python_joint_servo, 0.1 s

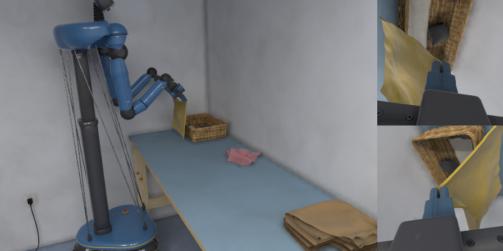R joints -5 -2 131 11 -86 109, 518 -135 335, 66 24 -71, -75 27 -60, 3. L joints -13 2 129 -7 -91 98, 531 137 335, 65 -2 -76, 76 -4 65, 3. Torso joints 843. Base. Camera -343 -2194 788, 38 88 -28, 91 -41 -5
right.servo_j([-0.090, -0.041, 2.295, 0.185, -1.497, 1.906])
right.gripper.move(0.003)
left.servo_j([-0.235, 0.038, 2.248, -0.127, -1.592, 1.712])
left.gripper.move(0.003)
torso.move(0.843)
base.move(0.000, 0.000, 0.000)

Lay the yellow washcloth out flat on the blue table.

right.servo_j([-0.128, -0.015, 2.264, 0.152, -1.487, 1.929])
right.gripper.move(0.000)
left.servo_j([-0.190, 0.048, 2.226, -0.099, -1.574, 1.678])
left.gripper.move(0.000)
